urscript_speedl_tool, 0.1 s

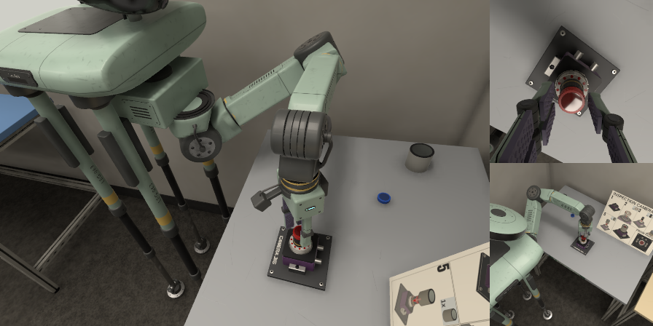R 40 511 331, 0 100 0, 29 0 -96, 39. Base. Camera 624, -10 68 72, 99 14 0

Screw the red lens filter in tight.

speedl(in_tool([0.004, -0.005, -0.001, 0.01, -0.01, -2.23]), a=5)
rq_move(172)
set_base([0.000, 0.000, 0.00])
